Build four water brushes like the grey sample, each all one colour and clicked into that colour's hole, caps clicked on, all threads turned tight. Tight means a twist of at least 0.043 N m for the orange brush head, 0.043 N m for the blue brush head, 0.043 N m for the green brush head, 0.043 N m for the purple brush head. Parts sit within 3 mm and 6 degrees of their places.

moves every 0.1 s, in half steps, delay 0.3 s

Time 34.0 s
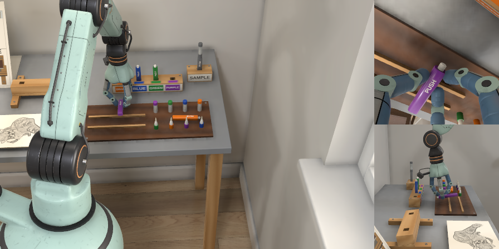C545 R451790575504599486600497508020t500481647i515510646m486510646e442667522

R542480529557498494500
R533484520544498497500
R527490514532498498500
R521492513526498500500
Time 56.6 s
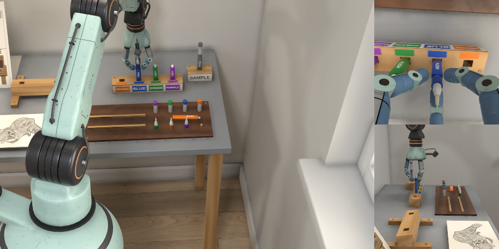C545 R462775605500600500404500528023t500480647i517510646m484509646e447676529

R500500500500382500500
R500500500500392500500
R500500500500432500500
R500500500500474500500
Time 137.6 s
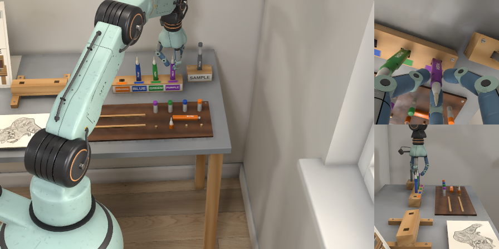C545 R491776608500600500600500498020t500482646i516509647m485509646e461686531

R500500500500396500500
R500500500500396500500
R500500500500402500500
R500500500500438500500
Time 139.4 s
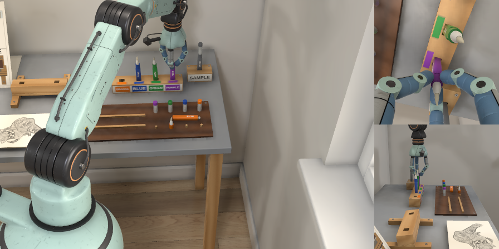C545 R491776608500600500514500599011t500487646i512507647m488507646e460687531

R500502500500600500500t500508496i489494494m509494495
R500502500500602500500t500509495i488493493m510493494
R500502500500602500500t500510495i486492492m511492493
R500502500500602500500
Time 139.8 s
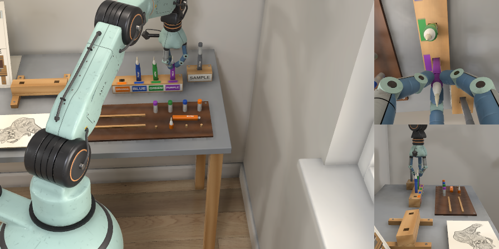C545 R491776608500600500560500580010t500488646i512507647m489507646e461687531

R502502500500602500500i487492492
R502502500500602500500
R500502500500602500500
R500502500498596500500
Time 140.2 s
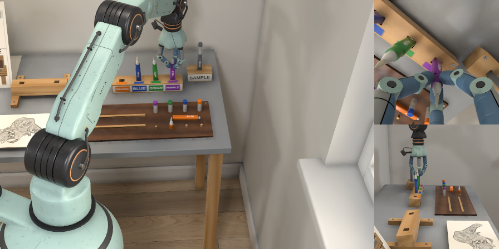C545 R491776608500600500599500515009t500488646i511506646m489506646e461687531

R500500500498586500500i484495492m508491494
R500500502500574500500t500509495i485497493m506491495
R500502500500560500500t500508496i485499494m503491497
R502500500500540500500
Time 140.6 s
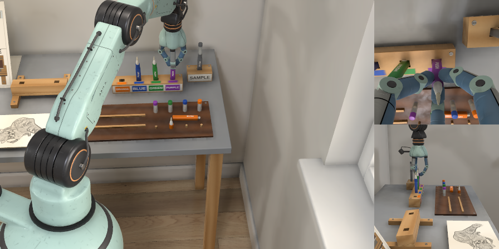C545 R491776607500600500583500445009t500488646i514504646m492508645e461687531

R502500500500518500500i486501494m504489495
Rm506487495
Rt500509495i485501493m507486493
Rt501510495i484501493m507485493
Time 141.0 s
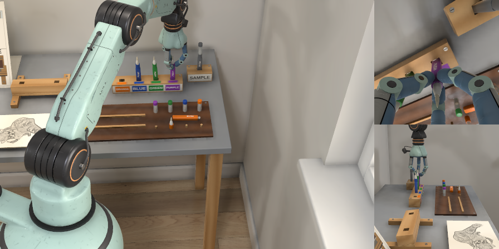C545 R492776608500600500557500418009t500488646i512503646m490509646e461687531

R500502498500480500500i484502493
R500502496500442500500m507485493
R501502492500424500500
R501502492500428500500
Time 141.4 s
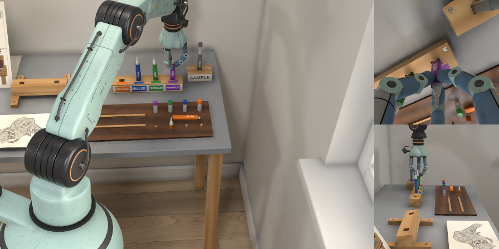C545 R492776608500600500558500419009t500488646i512503646m490508646e461687531

R501502492500448500500i487500495
R501502492500474500500m511490493
R500502496500490500500
R502502502i488497494
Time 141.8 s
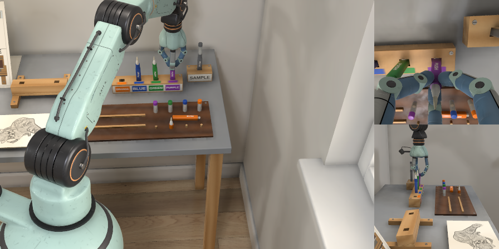C545 R491776607500600500590500457009t500487646i509506645m487504646e461686531

R502502506m512491492
R499502508
R500502506i490497494m513492492
R500502502500500500500
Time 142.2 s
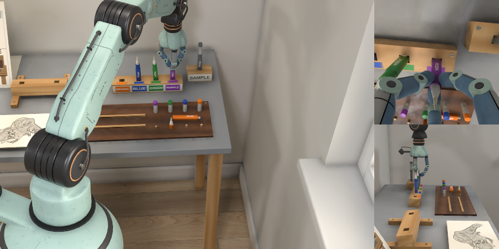C545 R492776607500600500593500464009t500488646i509507646m486504646e461686531

hold
Ri491496495
hold
Rt500505498i495498498m507496497
R500500502t500499500i499500500m501500500
Rt500498500i502501500m498501500
Rt500496500i503502500m497502500
Rt500490500i509505500m493505500
Rt500490500i509505501m493506500
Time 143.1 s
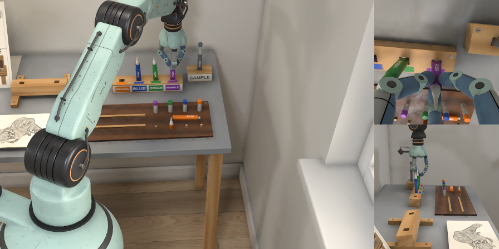C545 R491776608500600500593500464011t500488646i509507646m485506646e461687532

Rt500493500i508503501m496504500
Rt500498500m500502500
hold
R500498500
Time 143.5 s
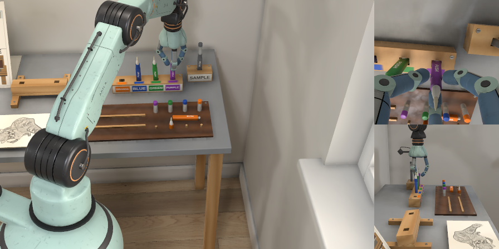C545 R491776608500600500593500464026t500479646i516511646m479510646e461687532

R500484498
R502462498
R507444484500506500500
R515434459502518500500
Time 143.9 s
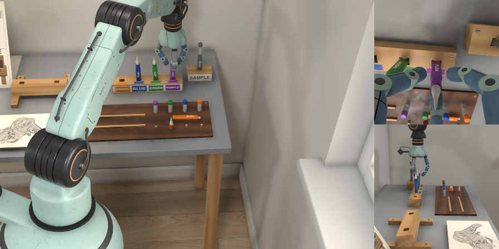C545 R491776608500600500593500464031t500477646i520512647m479512646e461687532

R527442432504534498500
R536466408502550498500
R539488398500558500500
R539496400502560500500
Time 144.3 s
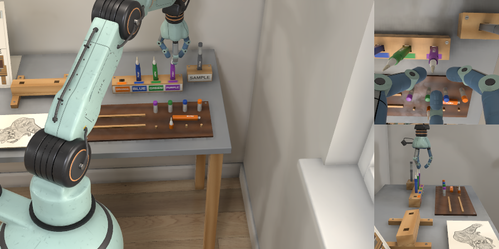C545 R494764602500600502590500456031t500477646i520512647m479511646e460679527

R537500402502562500500
R534506406502562500500
R532530418500562500500
R526562434498560502500
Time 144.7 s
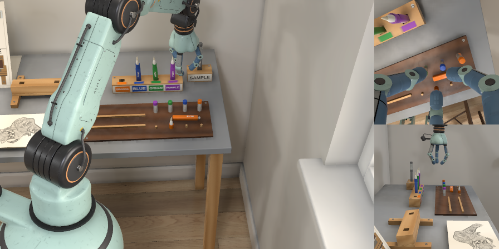C545 R502761581502600504562502422031t500477646i520512647m479512646e461664513

R517586457496552504500
R507594480496542504500
R502586494496528504500
R500568500496516502500
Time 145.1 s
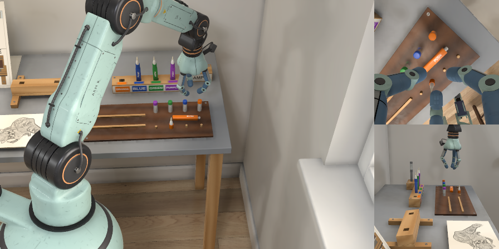C545 R509771564502600503521503402031t500477646i520512647m479512646e463660505

R500542500498508500500
R500518500500504500500
hold
hold
